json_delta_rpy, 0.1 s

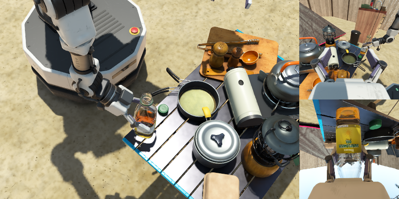R 621 -197 503, 71 41 -57, -50 87 0, 57. L 569 186 692, 59 -80 -7, -80 -60 10, 96. Camera 923 -522 1395, -34 36 -87, 69 73 4

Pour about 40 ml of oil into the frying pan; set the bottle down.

{"right": {"position": {"x": 0.9, "y": 0.5, "z": 0.1}, "grip": 0.75}}
